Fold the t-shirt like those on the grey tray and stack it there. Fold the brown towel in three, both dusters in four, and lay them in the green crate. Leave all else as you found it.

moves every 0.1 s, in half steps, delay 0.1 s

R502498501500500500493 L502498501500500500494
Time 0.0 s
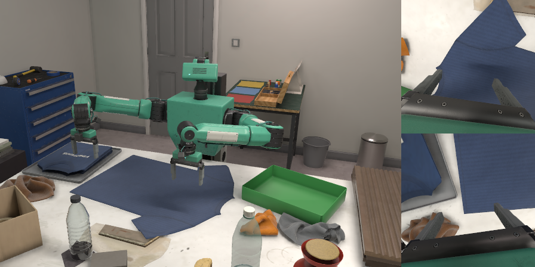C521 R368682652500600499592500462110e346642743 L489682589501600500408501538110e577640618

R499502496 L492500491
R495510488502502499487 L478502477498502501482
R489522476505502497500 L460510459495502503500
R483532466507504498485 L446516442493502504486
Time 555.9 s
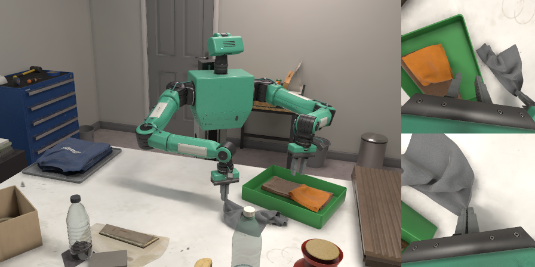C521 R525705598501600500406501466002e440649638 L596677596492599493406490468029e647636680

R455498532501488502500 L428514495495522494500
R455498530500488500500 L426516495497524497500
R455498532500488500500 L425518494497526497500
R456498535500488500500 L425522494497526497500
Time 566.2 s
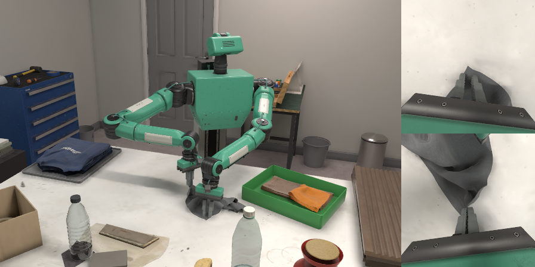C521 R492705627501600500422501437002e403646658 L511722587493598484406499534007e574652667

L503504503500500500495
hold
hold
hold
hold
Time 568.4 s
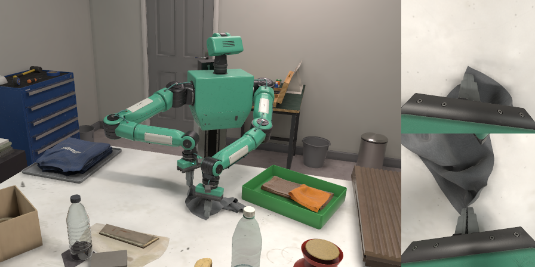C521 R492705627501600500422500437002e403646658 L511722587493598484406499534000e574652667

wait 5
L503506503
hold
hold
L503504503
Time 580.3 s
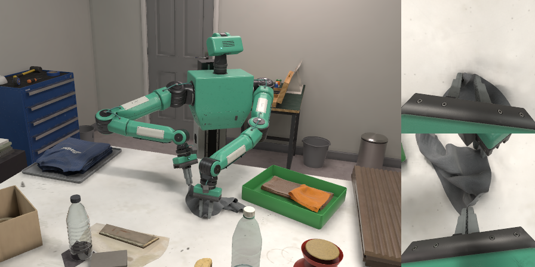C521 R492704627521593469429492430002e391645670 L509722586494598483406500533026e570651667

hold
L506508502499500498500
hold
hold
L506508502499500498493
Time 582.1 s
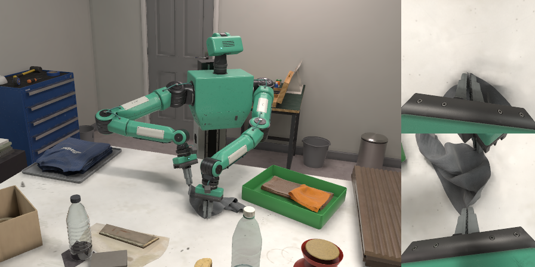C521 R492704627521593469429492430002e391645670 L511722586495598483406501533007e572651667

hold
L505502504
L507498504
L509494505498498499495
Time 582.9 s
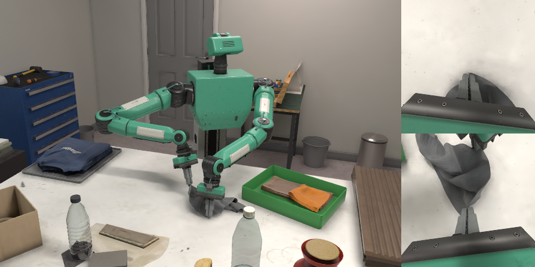C521 R492704627521593469429492430002e391645670 L513718586495598482405501532003e576650666

L510472507
L509480505
hold
L501498504
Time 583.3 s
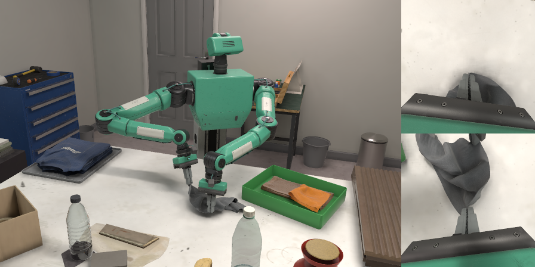C521 R492704627521593469429492430002e391645670 L514715587495598482405501532003e579648665

hold
hold
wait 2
R499496502 L503492503
R499490502501498502500 L504486501
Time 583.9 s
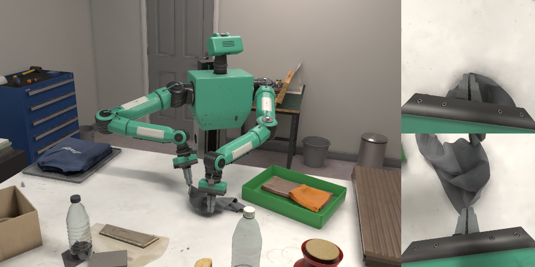C521 R492704627521593469429492430002e391645671 L514715587495598482405501532003e580648665

R499484504 L506478502
R499482504501496502500 L508472502
R497478503501496502500 L508466502502500499500
R497474503503496503500 L507462504
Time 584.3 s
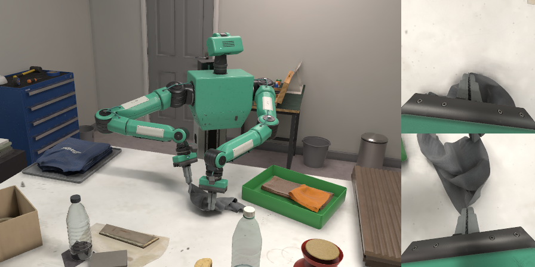C521 R491701627520593470431492429002e391643670 L515711587495598483405501532003e581645664

R497470503503494503500 L511458505502500501500
R498468501503494503500 L515452507502500501500
R498464501505494504500 L514450508
R498462501505494504500 L514450508502500501500
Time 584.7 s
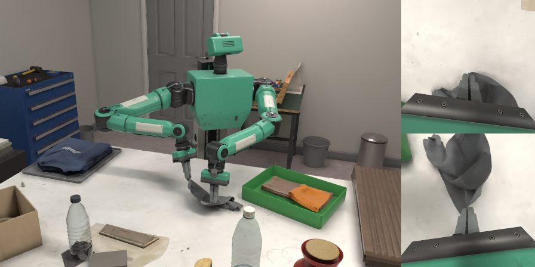C521 R490694627519595474434493425002e391641670 L518700587496599484405501532003e585640663

R498462501505492504500 L514448508504500501500
R498462501505492506500e503480490 L516448509
R499458498503488505500 L519448512502498499500
R499456496503482505500 L519448514504498499500
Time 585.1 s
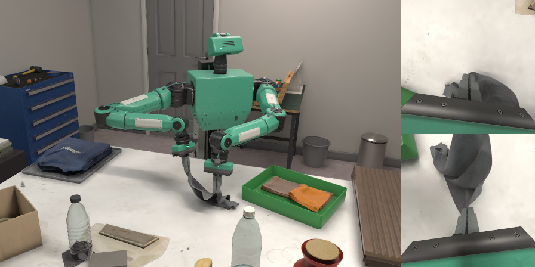C521 R489686627517596478438493422002e391637668 L521690589495599486405500532003e590634662

R498456493505478506500 L521446515504500499500
R496454486505476506500 L524448518
R495452482505476506500 L527446521502500499500
R493450481505476506500 L529446523504498499500
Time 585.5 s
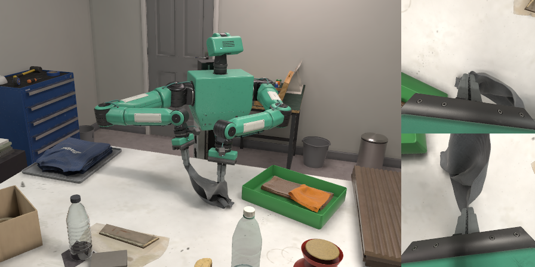C521 R488677624516597484453493412002e393634666 L525679592496599489405500531003e596629662

R492450479505474506500 L527446527504498499500
R493452475505474506500 L529450530503500497500
R492454472505476506500 L527450529503500497500e522486502
R492454472505476506500 L525452528504500499500e524488505
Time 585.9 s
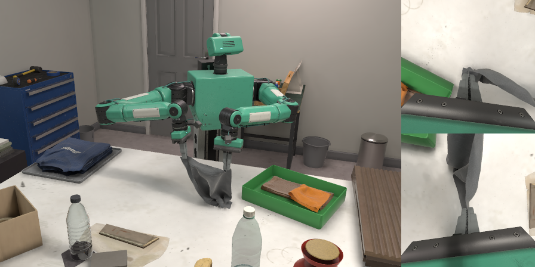C521 R486666619515598491471495404002e396631663 L531668597498600491405501531003e603624663

R492456472505474506500 L525456528504500499500
R492460472503474505500 L522460530504498499500
R493466475503474505500 L517464528502498499500
R493470475502474507500 L511468526502500499500
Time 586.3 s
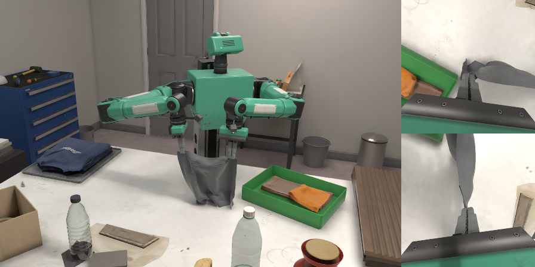C521 R484657612512599497491498400002e400628659 L536659603498600494405500530003e609620664

R497470474500470506500 L510470524502502499500
R502472473499468504500 L509470526502502499500
R507474471499466504500 L505472526
R509472469497466503500 L503474526502500499500e503480503
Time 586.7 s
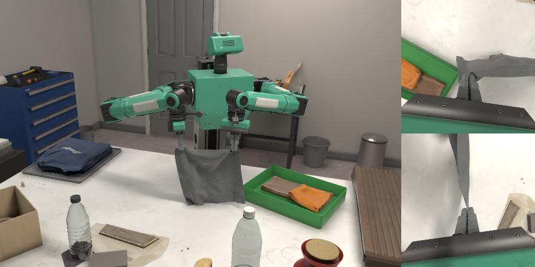C521 R483651605508600500518499402002e405626654 L538652608499600496405501531003e612617665

R514474467497466503500e530476476 L500474527502502499500e505466506
R517476465499466504500e532466476 L500474527e507470506
R519476464499466504500e537472475 L498476527502500501500e501482502
R522478463499468504500e539474474 L496480528e501476504
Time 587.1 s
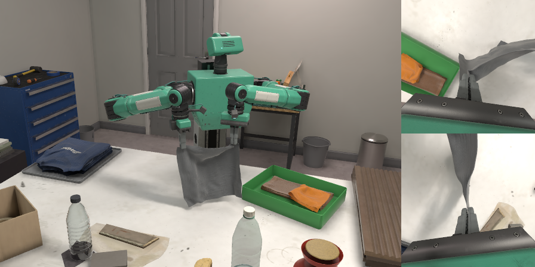C521 R486646597506600501540498408002e412620649 L537647613500600497405501531003e613611666

R522482461499468504500e540470477 L493480525502502499500e498468506
R524482463497470503500e542474477 L493482525e495476503
R525484466498472501500e541474481 L490484526e496488501
R524488468498474501500e539472482 L491488524502502501500
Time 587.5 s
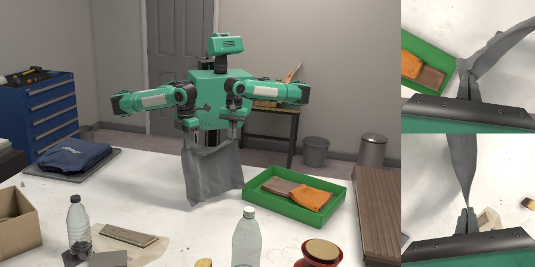C521 R491643589503600501561499420002e420613644 L535643618501600498405501532003e614605667

R522488469497476503500e541478481 L492490520
R521490473499478504500e538486484 L490492518
R517492478499482502500e534496485 L491494516
R516492482498484499500e526498489 L493494515502500499500
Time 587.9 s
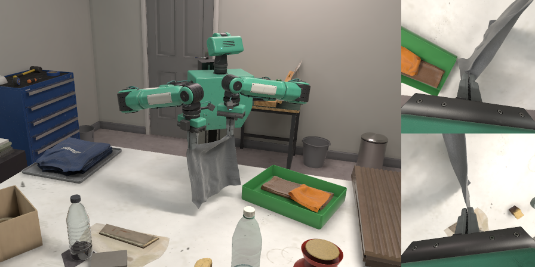C521 R495641581501600501574500433002e428610641 L533642622500600499406501533003e613604667

R512494487498488501500e524498490 L494494513
R509496492499492502500 L495496509
R505496497 L500496506
hold
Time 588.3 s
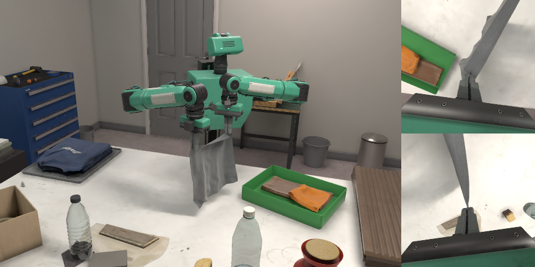C521 R497640578500600501579500439002e431609640 L532641623501600500406501533003e612604667

R501498502498500499500
hold
hold
hold
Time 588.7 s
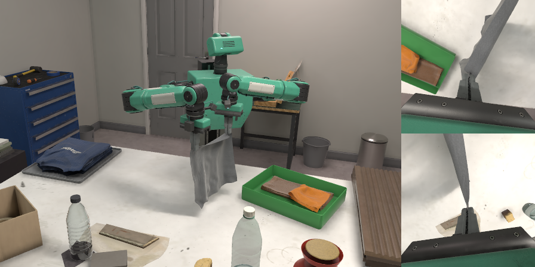C521 R497640578501600500579500439002e431609640 L532641624501600500406501533003e612604667

hold
hold
hold
hold
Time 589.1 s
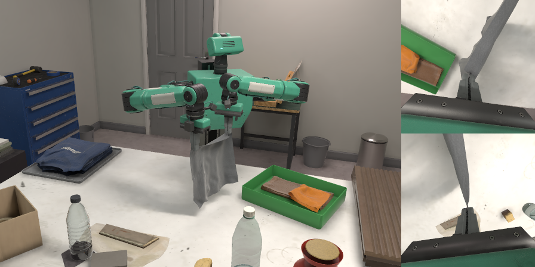C521 R498640578501600500579500439002e431609640 L532641623501600500406501533003e612604667

hold
hold
hold
hold
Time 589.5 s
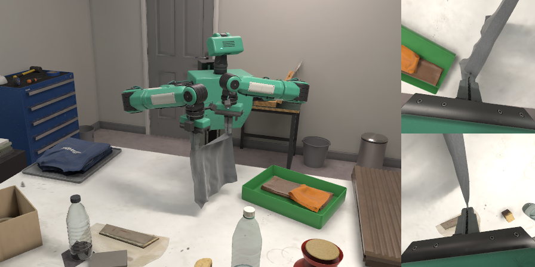C521 R497640578501600500579500439002e431609640 L532641623501600500406501533003e612604667

hold
hold
hold
hold
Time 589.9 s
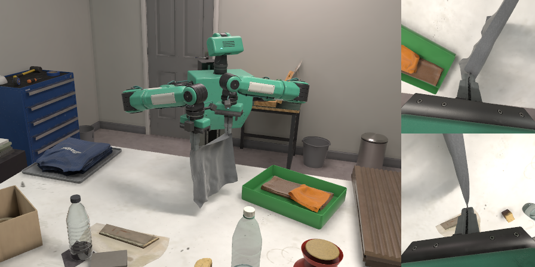C521 R497640578501600500579500439002e431609640 L532641623501600500406501533003e612604667

hold
hold
hold
hold
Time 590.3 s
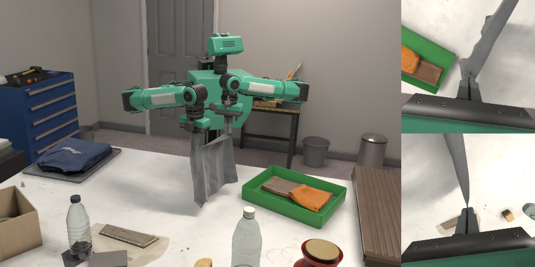C521 R497640578501600500579500439002e431609640 L532641623501600500406501533003e612604667

hold
hold
hold
hold
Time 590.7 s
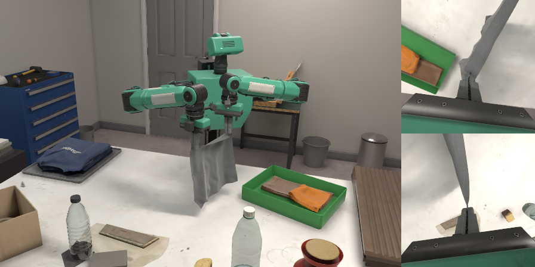C521 R497640578501600500579500439002e431609640 L532641623501600500406501533003e612604667

hold
L501500504
R500502506 L500504506
R497508510 L498508508
R493514510 L493514508
R490518514 L490520512
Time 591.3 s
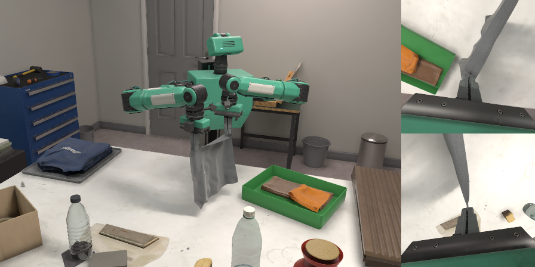C521 R497642579501600500579500439002e429610640 L531643624501600500406501533003e612605667

R485522516 L487524515
R482524520 L484526518
R478524525 L479526523
R475522526 L474524524498500499500
